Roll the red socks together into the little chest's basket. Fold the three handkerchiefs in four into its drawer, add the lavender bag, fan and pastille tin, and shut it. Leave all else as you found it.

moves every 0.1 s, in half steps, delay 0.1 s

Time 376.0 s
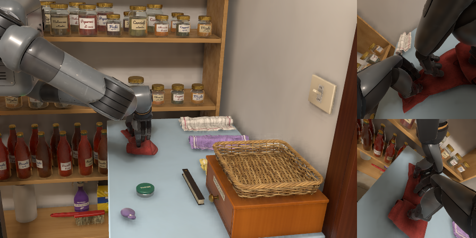C521 R469649578501600492498508600051t517512624i526579625m506580625r485579621e465573472 L466652603502600501410502456014t517469623i525439624m506437624r487443621e353603598

Rt500499500
Rt501500500
Rt501501500
Rt501502500
hold
R500498500t500502500
R500488500t500502500 Lt500503500i500497500m500498500r500496500
R500478500502500501500t500502500 Lt500504501i500496500m500497500r499492500
R500470500t500502500 L500500500t500509501i501490500m500491500r499489500
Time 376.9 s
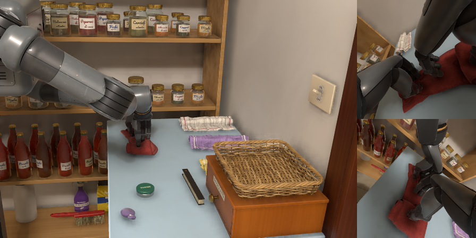C521 R469648578501600492498508600051t517512624i527580625m506580625r484580621e465573472 L466652603502600501410502456015t517469623i525438624m506437624r487443621e353603598

R500466500504500500500t500501500 L500498500t500505501i500495500m500496500
R500472500504500500500 L500496500t500511500i501492500m500493500r499490500
R501480498504500500500t500501500i500499500r500498500 L500494500t500507500i500498500m500498500r500496500
R502490495506500501500m500499500r500499500 L501490503t500510500i500495500m500495500r499494500
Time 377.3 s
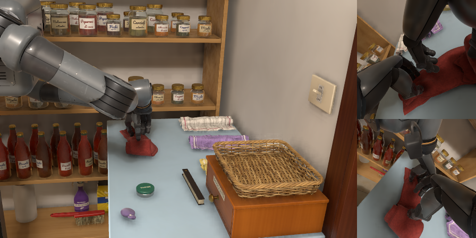C521 R469642578500600495498505600050t517514624i527580625m506580625r484580621e466571469 L466652603502600501410502456028t517475623i526431624m506430624r485431621e353603598

R500496491508500501500r500498500 L503482503t500505500i500498500m500498500r500497500e501496512
R501500483509500500500t500505500i500497500m500498500r500495500 L506474507t500502500i500497500m500497500r500497500
R500500476511500500500t500502500i500498500m500498500r500499500 L507468510i500498500m500498500r500498500
R501500468511500500500t500506500i500496500r500495500 L508466512m500498500
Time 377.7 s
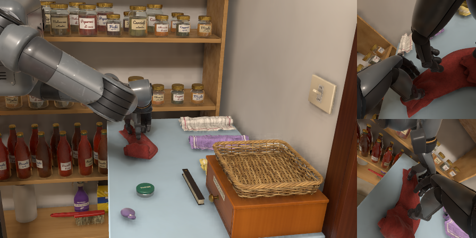C521 R469640576500600501498499600047t517515624i526578625m506579625r485578621e466572464 L467648604502600501410502456040t517483623i526426624m506426624r485426621e354602600

R500500465513500501500t499500500i500499500m500498500r500501500 L508468512
R501502463513500501500t500504500i500498500 L510470513
R502502461513500499500t500499500m500499500r500501500e492498450 L511470516501502498500
R503500460513500499500m500499500e490496449 L513470519502506496500
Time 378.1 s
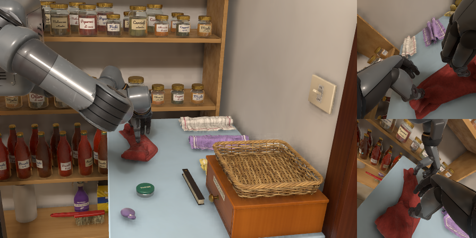C521 R470640569500600510498490600041t517518624i526576625m506577625r485576621e463574454 L469641607502600501410502456041t517483623i526425624m506424625r485424621e356602602

R502500461513500501500t500499500r500498500 L514470522502508496500
R501502463511500500500m500498500r500499500 L516468523502508496500
R499502467509500500500t500502500i500499500m500498500r500498500 L517470525502508496500
R501500472508500501500t500505500i500497500m500499500 L516474523502508496500
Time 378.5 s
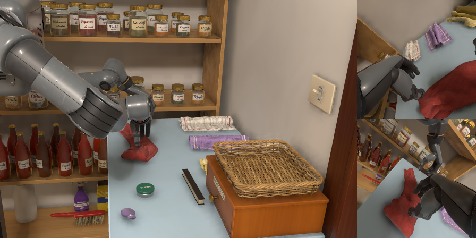C521 R470640561500598519498481598041t517518624i526575625m506576625r485575621e461573443 L472635611505600502408505461041t517483623i526425624m506424625r485424621e358601607

R501500478506498501500t500501500i500499500 L515478520500508496500
R499502487m500499500 L512480518500506496500
R500500496502500501500 L508486512501504498500
L504492506
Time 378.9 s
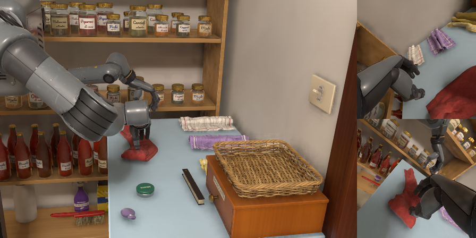C521 R470641557500597524498476597037t517520624i526573625m506574624r485574621e459572438 L475630616508600502406508466041t517483623i526425624m506424625r485424621e360599611

L501498503501502498500
hold
L500500500500500500500
hold
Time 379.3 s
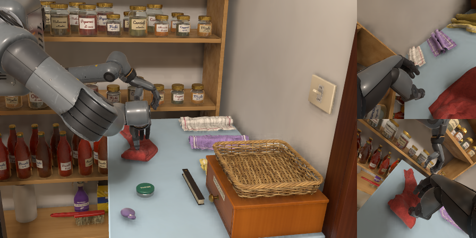C521 R470640557500597524498476597038t517519624i526574625m506574624r485574621e459572438 L476629617509600502406509467041t517483623i526425624m506424625r485424621e360598612

hold
R498502495496504500500t500501500i500499500 L490506498500504500500t500497500i500502500m500503500r500502500
R495504487494508499500r500499500 L478510495499508502500t500494500m500502500r500505500
R494504480493510501500t500504500i500498500m500499500 L470514493499510502500t500498500i500501500r500503500
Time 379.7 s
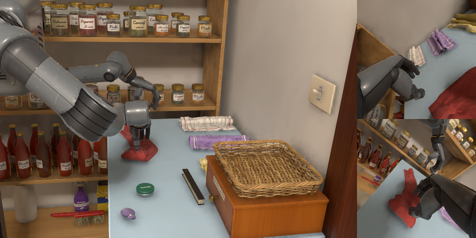C521 R470641556500597523499477597037t517520624i526574625m506573624r485574621e459572438 L475629617508600502406509468041t517482623i526425624m506425624r485425621e359598612

R495504478491512500500t500501500i500499500r500499500 L467516492501512503500t500496500i500504500m500505500r501506500
R497506481491512500500t500504500i500498500m500499500 L463520490501514503500t500497500
R497508488494510499500t500499500i500501500 L461524489498514504500m500505500r501506500
R499510493496508500500i500501500 L462526492498514504500t500497500i500504500m500505500
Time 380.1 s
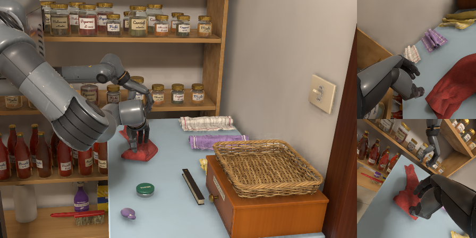C521 R469642552501599517507483598034t517522624i526572625m506573624r485573621e454576434 L468633615507600502403507477032t517477623i526429624m506430625r485431621e352595612

R498514499497506501500i500501500 L462528492498514504500t500497500m500505500r500505500
R500518500498504499500 L467528492499512502500t500497500i500504500m500505500
R500522500498504499500 L473528492499510502500t500494500i499506500m500505500r501506500
R500524500 L480528496499508502500t500496500i500504500m500505500
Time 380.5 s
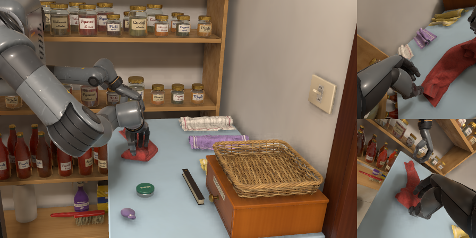C521 R469645551502599515512485598035t517521624i526573625m506572624r485573621e452579434 L460639613505600500401505487023t517474623i525433624m506435625r486436621e344591612

R500524500500502500500 L486528496499506502500t500496500i500504500m500505500r500504500
R501524498498502499500 L492528499t500496500i500504500m500504500
R500520500498502499500 L498528499m500504500r500503500
R500514500500502500500 L500530500t500496500i500504500
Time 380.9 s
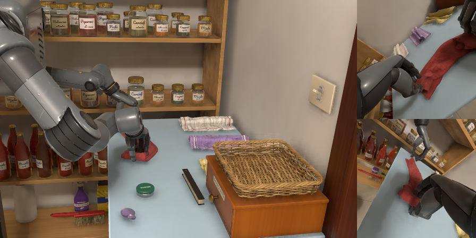C521 R469650551502599514514486598035t517521624i526573625m506572624r485573621e450582436 L457645612503600500400503491013t517469623i525438624m506441625r486441621e342589612

R500508500 L502530501t500496500i500504500m500504500r500504500
R500506500 L501526498t500496500i500504500m500505500r501506500
L501520498t500496500i500504500m500505500r501506500
Rt500501500 L500512500t500496500i500504500m500505500r501506499
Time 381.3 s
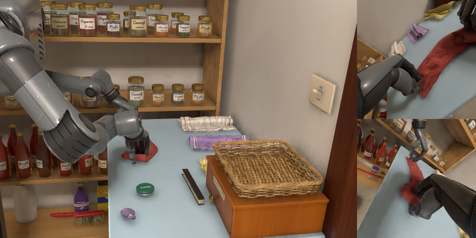C521 R469652551502599514515486598035t517521624i526572625m506572624r485573621e449584436 L457651612503600500400503491004t517464623i524443624m506445625r487445621e342591610

Lt500496500i500504500m500506500r500505499
Lt500495500i500505500
R500502500 Lt500494500i500505500
Lt500493499i500506499
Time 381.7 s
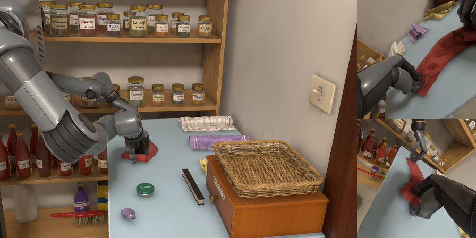C521 R469652551502599514515486598034t517521624i526572625m506572624r485573621e449584436 L457652612504600500400504491000t517463624i524447625m506450626r487452621e343591610

Rt500501500r500496500 Lt500490497m500504498
R501502503t501508499i500496500m500498500r501494500 Lt502477491i499513495m500507496
R502502505t501516496i499491498m500496499 Lt504467484i498519491m500510494
R502502505t502525492i499486496m500493498r500496500 Lt505468484i498519491m500509495
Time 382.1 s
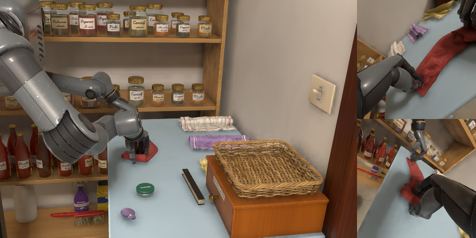C521 R469652551502599514515486598032t517523624i526572625m506572624r485570621e449584436 L457652612504600500400504491000t516458624i524450625m506453625r487453621e343591610

R500502504t502523492i499486496m500492498r500497500
Rt502520492i499487496m500492498r500497500
R501500503i499489497m500493499r500497500 Lm500510494
R503502503t502515494i499488497m500494499r500497500
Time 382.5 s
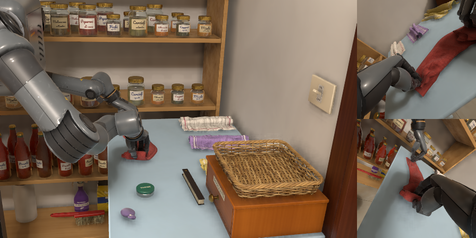C521 R469652552502599514515486598005t517542618i525562622m506565623r486565621e449584437 L457652612504600500400504491000t516456623i524450625m506453625r487453621e343591610

R503502503i499487497m500493499r500497500
R501502503t503517493i499486496m500493498r500496500
Ri499485495m500492498
R501502503t503519492i499484495r500497500
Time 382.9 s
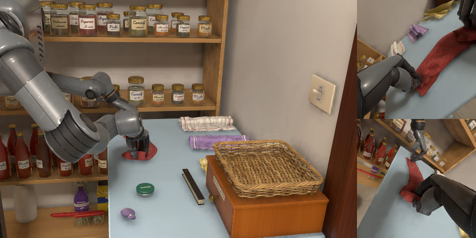C521 R469652552502599514515486598003t517542619i525562624m506562623r486561621e449584437 L457652612504600500400504491000t516456623i524450625m506453625r487453621e343591610

Rm500492497r500497500
Rt503520491i499483494m500491497
Rr500497500
Rm500491497
Rt503521490i499483493
Ri499482493
Rm500491496
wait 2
R501498503496500500500
R500492504493498501500
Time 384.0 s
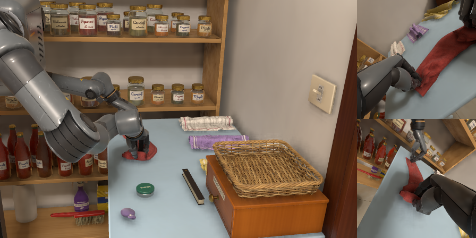C521 R469652553502599514515486598003t517542620i525561624m506561624r487557621e449584438 L457652612504600500400504491000t516456623i524450625m506453625r487453621e343591610

R501484507488498501500
R502480510487496501500
R501476513486496502500t503522490r500499500
R501474513486496502500
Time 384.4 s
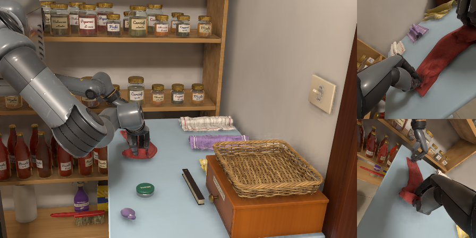C521 R469649554502600506513493599003t517542620i525561624m506561624r487557621e454581441 L457652612504600500400504491000t516456623i524450625m506453625r487453621e343591610

R501474513486496502500m500490496
R501476513486496502500
R500478515487496501500r500499499
R500476520488496501500
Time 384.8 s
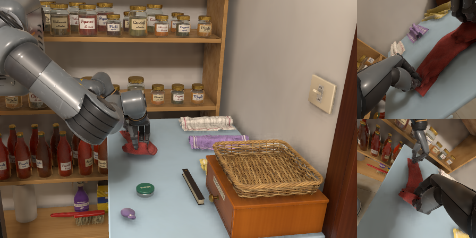C521 R469644556500600497511503599003t517542621i525561624m506561624r487556621e459577446 L457652612504600500400504491000t516456623i524450625m506453625r487453621e343591610

R500476524488496501500
R501474527489496500500r500499500
R500474530491496500500i498482493
R499476532490494502500
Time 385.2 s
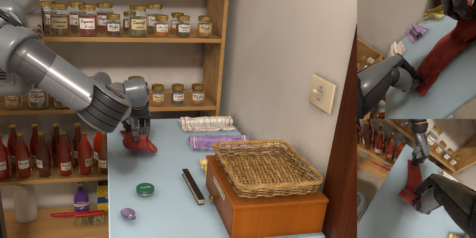C521 R469639559500599488507512599003t517542621i525561624m506561624r487556621e464573454 L457652612504600500400504491000t516456623i524450625m506453625r487453621e343591610

R501480533488494501500t503523489
R501484533489496500500
R501488533491496500500
R501492533491496500500i498481493
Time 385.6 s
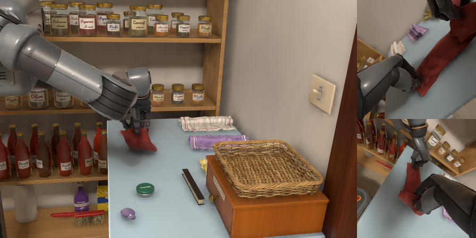C521 R469634567500598479503521598003t518542621i525561624m506561624r487555621e467569464 L457652612504600500400504491000t516456623i524450625m506453625r487453621e343591610

R501496533491496500500m500490496
R499502532489496500500r500499500
R500504535489494500500t503524488
R500506535489494500500m500490496
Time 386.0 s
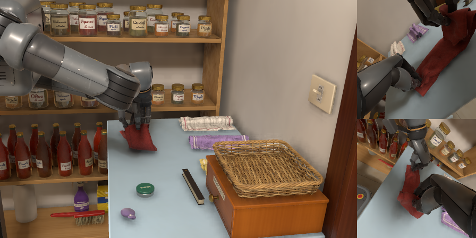C521 R469633573500596472500528596002t518541621i525560625m506560624r487555621e468567475 L457652612504600500400504491000t516456623i524450625m506453625r487453621e343591610

R500508535489494500500r500499500
R500510530492496499500
R500510524494496499500t503525488
R501506518494496499500
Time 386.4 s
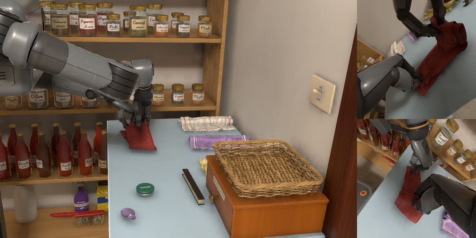C521 R469635580502594465496535594002t518541621i525560625m506560624r487554621e466566487 L457652612504600500400504491000t516456623i524450625m506453625r487453621e343591610

R500502511i498481492
R500502504m500490496r500499500
Re502494501
hold
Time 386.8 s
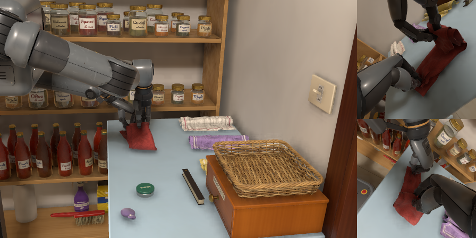C521 R469635583502593462495538592002t518541622i525560625m506560624r487554621e465565491 L457652612504600500400504491000t516456623i524450625m506453625r487453621e343591610

hold
hold
R500504504
R501510507
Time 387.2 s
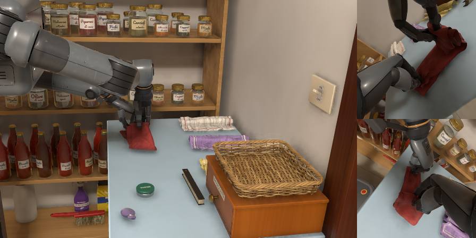C521 R469636583502593462495538592002t518541622i525560625m506560625r487554621e465564491 L457652612504600500400504491000t516456623i524450625m506453625r487453621e343591610

R500514509498500499500
R500516511
R500518511498498499500
R500518511497498501500
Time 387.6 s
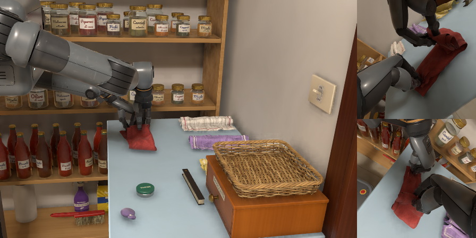C521 R469638585503592462495538592002t518541622i525560625m506560625r487554621e463565494 L457652612504600500400504491000t516456623i524450625m506453625r487453621e343591610

R500518509496498500500
R499518506
R501516503496498498500
R501514498496500500500
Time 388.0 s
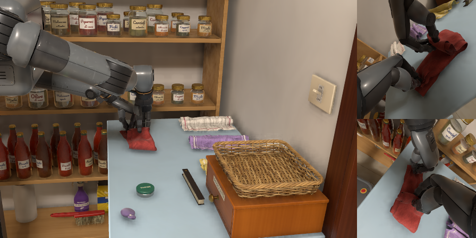C521 R469643586503591459494541591002t518541622i525560625m506560625r487554621e461566498 L457652612504600500400504491000t516456623i524450625m506453625r487453621e343591610

R501514498494500499500e496496514
R501514498494500499500e498490514
R502510496494500499500e498488514
R501508494494500499500e500486511
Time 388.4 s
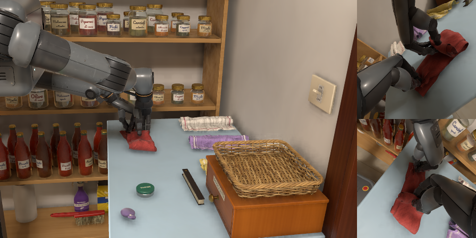C521 R469645586504589455494545589002t518541622i525560625m506559625r487554621e460565501 L457652612504600500400504491000t516456623i524450625m506453625r487453621e343592610

R500504491494500499500e502486510
R501500487492500499500e504486506
R501500483491500500500e504490500
R501500478491500500500
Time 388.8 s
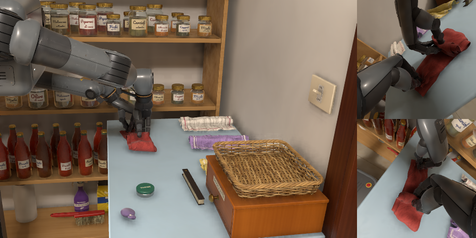C521 R469646583504587450494550586002t518541622i525560625m506559625r487554621e460562502 L457652612504600500400504491000t516456623i524450625m506453625r487453621e343591610

R501500474491500500500
R501498474491500500500
R501500474491500500500m500490496
R500500476492500499500
